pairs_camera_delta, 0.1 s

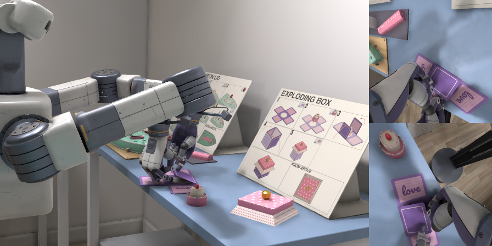R -44 161 1448, 37 71 59, -55 69 -48, 0, tips 21 44 80, 18 44 123, 6 44 74, -10 40 66, -22 39 59. L -19 130 1480, -37 82 -44, -2 -47 -88, 0, tips 21 -44 81, 17 -47 124, 6 -44 74, -10 -40 66, -22 -38 59. Base. Camera 434, 4 -98 -18

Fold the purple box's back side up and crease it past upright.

R: position x=+2 y=+4 z=+1 rotation rx=-0.3 ry=+0.0 rz=+0.2 thumb thumb_x=+0 thumb_y=+0 thumb_z=+0 index index_x=-1 index_y=+5 index_z=+1 middle middle_x=+0 middle_y=+0 middle_z=+0 ring ring_x=+0 ring_y=+0 ring_z=+1 little little_x=+0 little_y=+0 little_z=+0 | L: position x=+7 y=-10 z=+0 rotation rx=-0.1 ry=+0.0 rz=+0.1 thumb thumb_x=+0 thumb_y=+0 thumb_z=+0 index index_x=-1 index_y=-1 index_z=+1 middle middle_x=+0 middle_y=+0 middle_z=+0 ring ring_x=+0 ring_y=+0 ring_z=+0 little little_x=+0 little_y=+0 little_z=+0
